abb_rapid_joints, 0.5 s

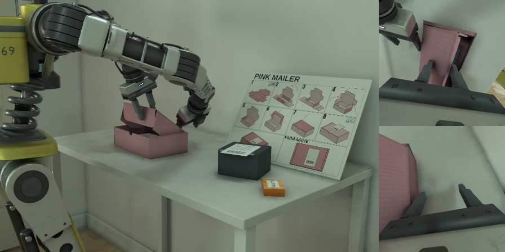R joints 72 8 -97 55 -64 39 -75, 545 93 862, 10 69 -72, 96 11 24, 80. L joints 98 25 -112 123 -114 76 20, 380 70 934, 34 4 -94, -93 -12 -34, 43. Torso joints 445. Base. Camera -233 -1221 1172, 51 84 -19, 86 -52 0
T_ROB_R: MoveAbsJ [71.7,8.1,-96.8,54.8,-63.6,38.8,-74.8], vmax, fine, tool0;
T_ROB_R: g_MoveTo 79.7;
T_ROB_L: MoveAbsJ [97.8,25.3,-112.5,123.3,-114.4,76.1,20.4], vmax, fine, tool0;
T_ROB_L: g_MoveTo 42.7;
Set_torso [445.2];
Set_base [0.0,0.0,0.0];

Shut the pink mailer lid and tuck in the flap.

T_ROB_R: MoveAbsJ [71.7,8.0,-96.8,54.7,-63.5,38.8,-74.8], vmax, fine, tool0;
T_ROB_L: MoveAbsJ [91.2,17.1,-122.1,128.7,-139.5,86.9,40.2], vmax, fine, tool0;
T_ROB_L: g_MoveTo 42.0;
Set_base [-0.1,0.0,0.0];
